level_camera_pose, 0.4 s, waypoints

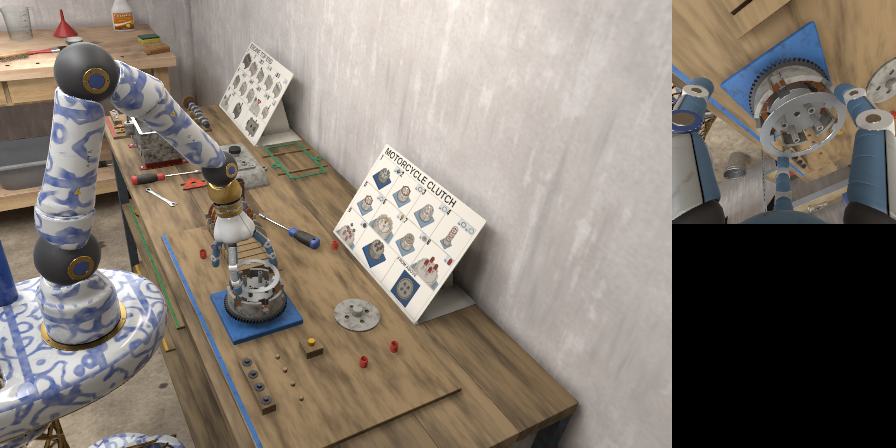R -154 800 984, 19 97 -12, 83 -23 -51, 136, tips 0 -88 143, 62 34 149, -61 34 149. Base. Camera 919, 4 56 83, 100 -7 0
R461700496519597488583477449136t500500500i500500500m500500500 B500500500

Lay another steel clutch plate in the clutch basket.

R461704496519597487583477449122t500500499i495499501m505499501
